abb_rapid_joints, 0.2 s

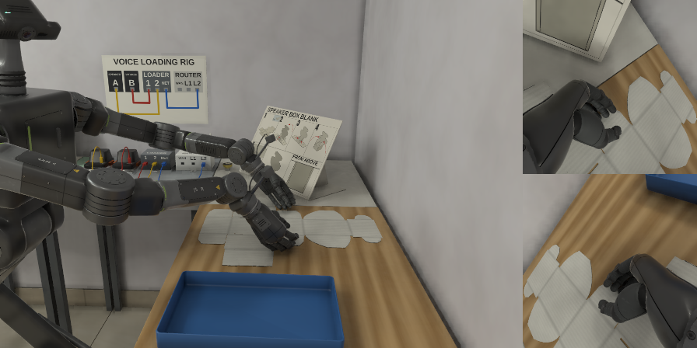R joints 76 -1 -86 49 44 -47 146, 700 96 41, 42 75 -50, 54 -65 -53, 22, tips 15 28 124, 21 66 126, 4 65 125, -12 66 122, -27 67 109. L joints 59 48 -59 74 54 -46 119, 678 325 41, 56 -65 -51, -40 -75 53, 22, tips 15 -28 124, 21 -66 126, 4 -65 125, -12 -66 122, -27 -67 109. Torso joints 271. Base. Camera 769 -998 555, -13 94 -31, 99 14 0
T_ROB_R: MoveAbsJ [76.2,-0.5,-85.8,48.5,43.9,-46.8,145.9], vmax, fine, tool0;
T_ROB_R: g_MoveTo 22.3;
T_ROB_R: Set_thumb [15.0,28.2,124.3];
T_ROB_R: Set_index [21.0,65.8,125.9];
T_ROB_R: Set_middle [4.1,65.2,125.0];
T_ROB_R: Set_ring [-12.4,65.7,121.7];
T_ROB_R: Set_little [-26.7,67.1,109.1];
T_ROB_L: MoveAbsJ [59.1,48.1,-58.8,73.6,54.1,-45.7,119.4], vmax, fine, tool0;
T_ROB_L: g_MoveTo 22.4;
T_ROB_L: Set_thumb [15.0,-28.1,124.3];
T_ROB_L: Set_index [21.0,-65.8,126.0];
T_ROB_L: Set_middle [4.1,-65.4,125.2];
T_ROB_L: Set_ring [-12.4,-65.6,121.6];
T_ROB_L: Set_little [-26.6,-67.3,109.4];
Set_torso [270.8];
Set_base [0.0,0.0,0.0];

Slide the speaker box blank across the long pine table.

T_ROB_R: MoveAbsJ [76.1,-0.6,-85.8,48.7,43.3,-47.1,146.9], vmax, fine, tool0;
T_ROB_R: Set_thumb [15.1,27.9,124.3];
T_ROB_R: Set_index [20.9,65.5,125.2];
T_ROB_R: Set_middle [4.1,64.4,125.0];
T_ROB_R: Set_ring [-12.5,65.9,121.8];
T_ROB_R: Set_little [-28.9,69.1,109.7];
T_ROB_L: MoveAbsJ [58.8,48.1,-58.8,73.8,53.9,-45.4,119.7], vmax, fine, tool0;
T_ROB_L: g_MoveTo 22.0;
T_ROB_L: Set_thumb [15.2,-28.2,124.4];
T_ROB_L: Set_index [20.9,-65.5,125.2];
T_ROB_L: Set_middle [4.1,-65.4,125.1];
T_ROB_L: Set_ring [-12.5,-65.8,121.7];
T_ROB_L: Set_little [-29.7,-69.5,109.4];
